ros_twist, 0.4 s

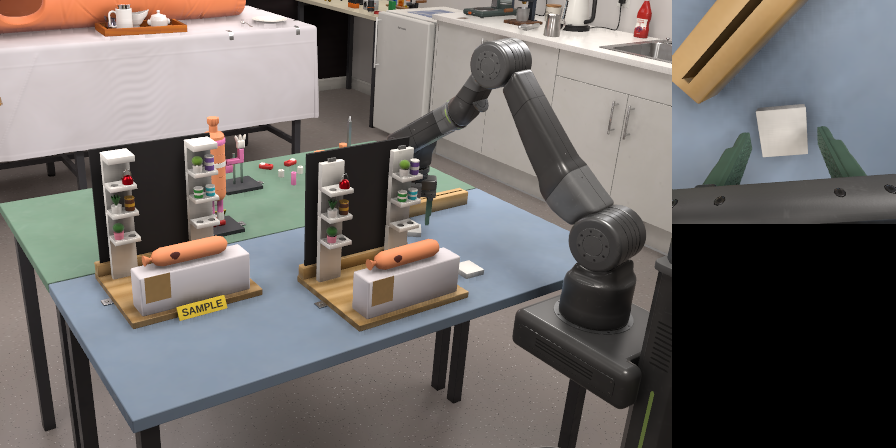R 635 39 799, 0 0 -100, -62 -78 0, 68. Base. Camera -827 1280 1607, 76 -52 -40, -55 -83 3

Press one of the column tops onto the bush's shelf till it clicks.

twist: {linear: {x: 0.000, y: 0.004, z: 0.000}, angular: {x: 0.00, y: 0.00, z: 0.00}}
gripper: {position: 0.068}
cmd_vel: {linear: {x: 0.000, y: 0.000}, angular: {z: 0.000}}
